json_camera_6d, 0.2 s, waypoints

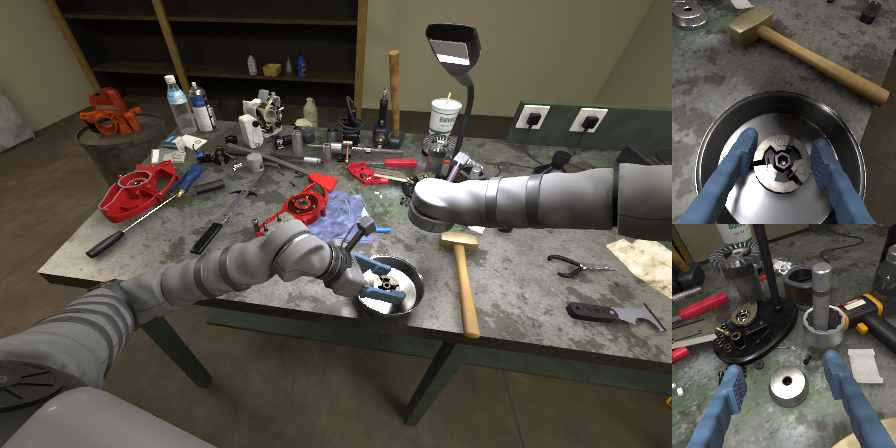R 269 -63 724, 38 -12 92, 89 31 -33, 80. L 112 126 598, 72 34 60, 28 65 -70, 54. Camera 532, 0 -73 -68
{"right": {"position": [0.269, -0.063, 0.724], "rotation": [0.245, -0.943, -0.227, 0.891, 0.311, -0.331], "gripper": 0.080}, "left": {"position": [0.112, 0.126, 0.598], "rotation": [0.630, -0.679, -0.377, 0.284, 0.653, -0.702], "gripper": 0.054}}

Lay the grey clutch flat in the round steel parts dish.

{"right": {"position": [0.269, -0.063, 0.724], "rotation": [0.246, -0.943, -0.225, 0.891, 0.311, -0.331], "gripper": 0.080}, "left": {"position": [0.112, 0.126, 0.598], "rotation": [0.630, -0.679, -0.377, 0.283, 0.653, -0.702], "gripper": 0.070}}
